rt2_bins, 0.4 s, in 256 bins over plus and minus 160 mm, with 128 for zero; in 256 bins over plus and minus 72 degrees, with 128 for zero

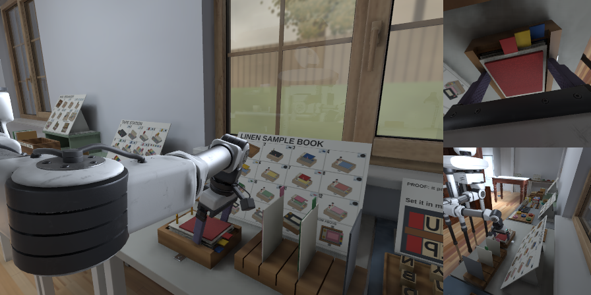R 631 -206 57, -2 28 -96, -99 -10 0, 107. Base. Camera 222 -593 392, 74 64 -21, 65 -76 -1

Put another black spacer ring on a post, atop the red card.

0 135 136 151 127 126 135 100 128 128 128
